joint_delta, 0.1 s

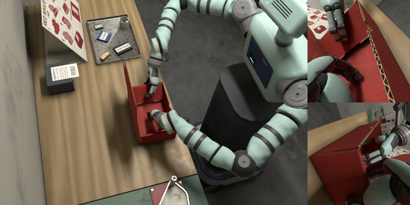R joints 65 60 -61 107 84 -44 -25, 541 -108 48, 49 3 -87, 4 100 6, 34, tips 13 26 104, 17 74 105, 3 72 105. L joints 69 43 -60 88 101 -63 -4, 539 48 14, 2 -1 -100, -30 95 -1, 49, tips 12 -8 103, 18 -68 105, 4 -70 105. Torso joints 213. Base. Camera 798 652 1216, -20 -50 -85, -96 28 6

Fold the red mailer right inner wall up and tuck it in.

R485498506511444512517483t500503499i500494501m500498500 L488493497488491509486498t501497501i500498501m500500500 T499 B500500500
